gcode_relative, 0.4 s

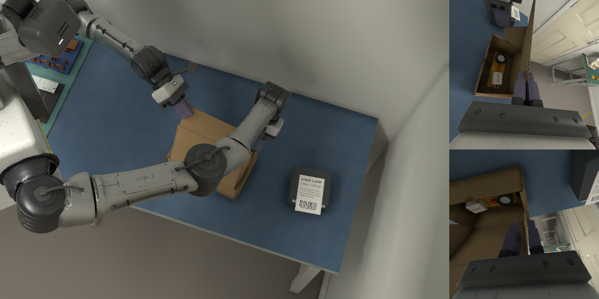R 617 -177 178, -35 -26 -90, 61 -79 -1, 16. L 459 -41 264, 30 -81 -51, -70 -55 46, 2. Base. Camera 185 -723 1780, 20 33 -92, 90 -43 4

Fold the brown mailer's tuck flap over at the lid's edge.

T1 G91 G1 X8.1 Y-57.2 Z10.6 A1.8 B-5.7 C-16.7 S9.4
T2 G91 G1 X0.0 Y0.0 Z0.0 A0.0 B0.0 C0.0 S4.1
